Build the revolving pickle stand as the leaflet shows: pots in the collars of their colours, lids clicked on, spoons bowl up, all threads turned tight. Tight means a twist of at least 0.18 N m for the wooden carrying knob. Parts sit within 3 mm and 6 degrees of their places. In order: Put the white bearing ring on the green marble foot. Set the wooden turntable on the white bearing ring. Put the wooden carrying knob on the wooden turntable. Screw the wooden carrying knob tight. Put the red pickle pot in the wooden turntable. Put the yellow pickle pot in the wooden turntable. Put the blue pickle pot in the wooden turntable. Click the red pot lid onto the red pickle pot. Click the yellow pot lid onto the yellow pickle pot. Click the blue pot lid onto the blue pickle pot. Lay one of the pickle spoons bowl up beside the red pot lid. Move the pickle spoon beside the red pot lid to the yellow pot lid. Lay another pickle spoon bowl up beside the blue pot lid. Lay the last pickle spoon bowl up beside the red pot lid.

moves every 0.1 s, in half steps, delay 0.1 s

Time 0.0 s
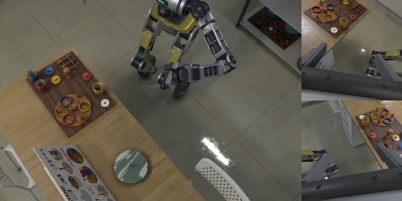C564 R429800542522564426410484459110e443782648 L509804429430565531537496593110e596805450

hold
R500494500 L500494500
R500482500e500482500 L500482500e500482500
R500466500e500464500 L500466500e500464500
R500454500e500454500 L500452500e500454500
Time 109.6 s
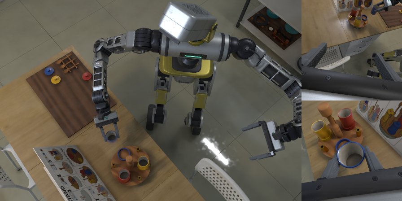C564 R462846361528560426407500464053e441818471 L600785341424565491485496599110e665786404

R547524445
R531524459
R516518473
R506510486
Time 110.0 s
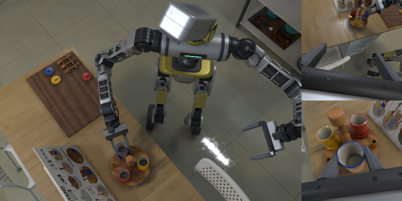C564 R471851350531561427408500461053e445824461 L600785341424565491485496599110e665786404

hold
hold
hold
R500502500
R500506500499498499500
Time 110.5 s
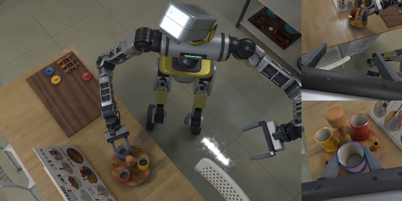C564 R471852349531561427408500461053e445824461 L600785341424564491485496599110e665786404

R500510500
R500510500
R500510500
R500510500
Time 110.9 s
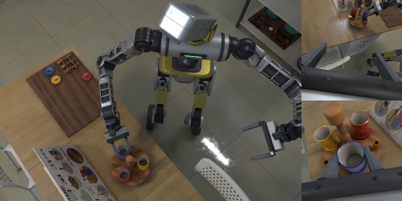C564 R472854349532560427408500460053e446825461 L600785341424564491485496599110e665786404

R500510500
R500510500
R500508500
R500508500
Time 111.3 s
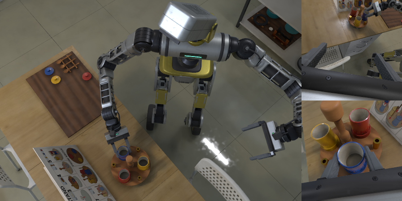C564 R472856349532560427408500460053e446825461 L600785341424564491485496599110e665786404

R500508500
hold
hold
R500502500500500500510
hold
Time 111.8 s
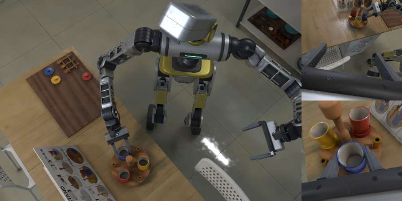C564 R472857349532560427408500460053e447825461 L600785341424564491485496599110e665786404

hold
R500500500
hold
hold
R492496518
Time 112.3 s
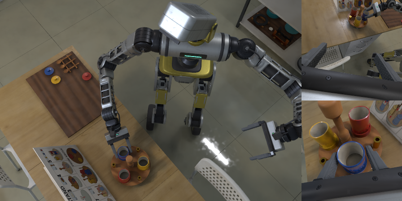C564 R472857349532560427408500460063e447825461 L600785341424564491485496599110e665786404

R484492536
R474488555500502500500
R466488570500504500497
R454488590500508500500
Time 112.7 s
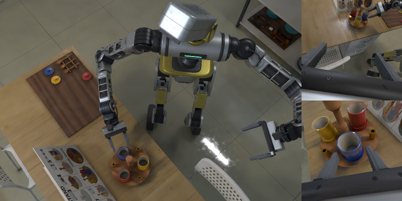C564 R466855360531560426408500462060e443819473 L600785341424564491485496599110e665786404

R443490602500514500490
R440492607503518500500
R439496609503522500490
R436498608501524501500e562470605
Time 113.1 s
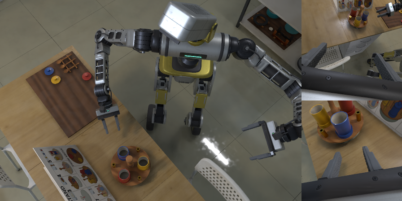C564 R454853383521561424404500474040e445808496 L600785341424564491485496599110e665786404

R433498608501526501497e598500595
R434498610503526500500e626524578
R436502611503524500500e636536553
R437504613500524500500e633542529
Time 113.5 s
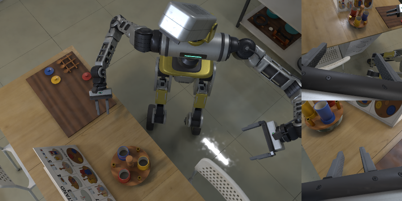C564 R438853410505562422400500494037e469810513 L600785341424564491485496599110e665786404

R437504613501526499500e621544507
R440506613501526499500e600538491
R443508613501524499500e571518495
R443510613503524500500e551512494
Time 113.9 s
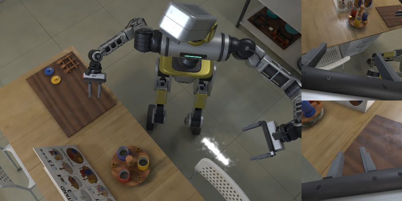C564 R426853431492563422401500510037e491817514 L600785341424564491485496599110e665786404

R444510614503524500500e536504498
R448512616501522499500
R451512616501518499500
R462512607501512499500e502506496
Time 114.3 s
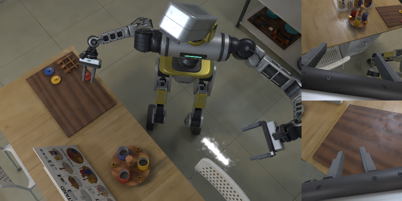C564 R413855460479564426404500527037e495815516 L600785341424564491485496599110e665786404

R474512593501508499500e499512490
R488514567500504500500
R496510541
R500506518
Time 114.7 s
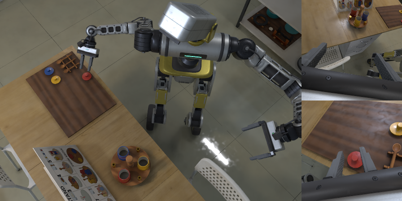C564 R411857472478564426404500529037e495817515 L600785341424564491485496599110e665786404

hold
hold
R500516494
R498532489
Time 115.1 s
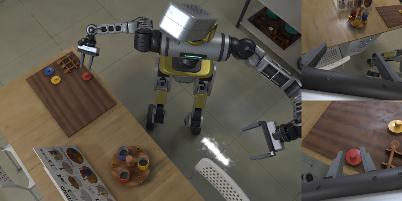C564 R411859472478564426404500529037e495817514 L600785341424564491485496599110e665786404

R497544481
R497548481501500499500
R497542484
R498530489
